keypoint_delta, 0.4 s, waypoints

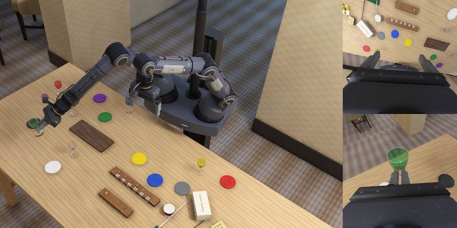R -594 1351 1273, -73 59 -35, -43 1 90, 7. L -66 1070 1138, 0 100 0, -86 0 50, 110. Base. Camera 2346, 3 69 72, 100 -4 0

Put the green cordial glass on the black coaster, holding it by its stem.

R447573599465488560482487556 L500500500500500500500500500 B500500500
